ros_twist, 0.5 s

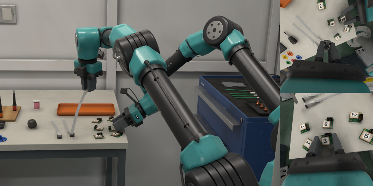R 731 -172 23, 55 64 -54, 75 -66 -1, 35. L 784 -72 184, 11 -15 -98, -98 -16 -8, 16. Camera -439 1004 606, 64 -72 -26, -74 -67 3

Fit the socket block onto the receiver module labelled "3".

right_twist: {linear: {x: 0.000, y: 0.000, z: 0.000}, angular: {x: 0.00, y: 0.00, z: 0.00}}
right_gripper: {position: 0.026}
left_twist: {linear: {x: -0.043, y: -0.013, z: -0.001}, angular: {x: 0.04, y: 0.06, z: -0.74}}
left_gripper: {position: 0.007}
